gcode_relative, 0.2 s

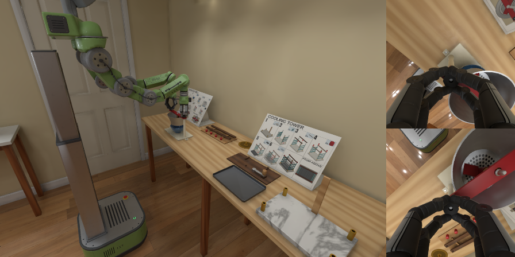R 622 -98 195, 0 0 -100, 59 81 0, 0, tips 19 -7 146, 18 6 145, -18 9 146, -18 -5 145. L 621 112 192, -1 0 -100, 68 -73 -1, 0, tips 21 2 143, 18 -10 145, -18 -2 143, -18 9 145. Base. Camera -45 -1222 668, 51 76 -41, 83 -55 1

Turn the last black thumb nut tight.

T1 G91 G1 X0.7 Y0.6 Z0.0 A0.0 B0.0 C-16.5 S0.0
T1 M100 (index) 0.0 1.7 0.1
T1 M100 (middle) 0.0 1.2 0.8
T1 M100 (ring) 0.0 -1.5 0.4
T2 G91 G1 X-0.3 Y0.8 Z-0.3 A-0.4 B-0.1 C-16.5 S0.0
T2 M100 (thumb) 0.2 -1.0 0.5
T2 M100 (index) 0.0 0.4 1.1
T2 M100 (middle) 0.0 -0.9 1.1
T2 M100 (ring) 0.0 0.1 1.1
